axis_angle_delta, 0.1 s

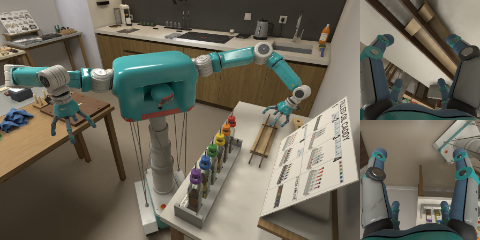R 331 -392 1140, 0 0 -100, 0 100 0, 126, tips 0 -73 123, 72 0 123, 0 72 123, -72 0 123. L 294 614 933, -33 -30 -90, 67 60 -45, 110, tips 0 62 123, 61 0 123, 0 -61 123, -61 0 123. Base. Camera 1085 -206 1627, -78 25 -57, 32 95 -2

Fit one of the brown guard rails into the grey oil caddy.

right position: 0.0 0.0 0.0; thumb: 0.0 0.0 0.0; index: 0.0 0.0 0.0; middle: 0.0 0.0 0.0; ring: 0.0 0.0 0.0
left position: 2.0 0.5 -2.8; rotation: 0.37 -0.92 -0.15 0.2; gripper: 11.0; thumb: 0.0 0.0 0.0; index: 0.0 0.0 0.0; middle: 0.0 0.0 0.0; ring: 0.0 0.0 0.0
base: 0.0 0.0 0.0
